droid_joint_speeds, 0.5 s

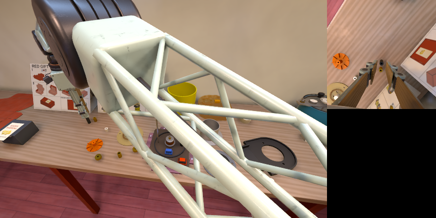R joints -51 71 34 0 75 -69, 719 851 79, 0 0 -100, 87 49 0, 31. Torso joints 52. Base. Camera 202 349 545, 77 13 -62, 14 -99 -3

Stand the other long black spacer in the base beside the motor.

[0.00, 0.06, 0.04, 0.00, -0.10, 0.00, 0.82, 0.000, 0.000, 0.000, 0.000]
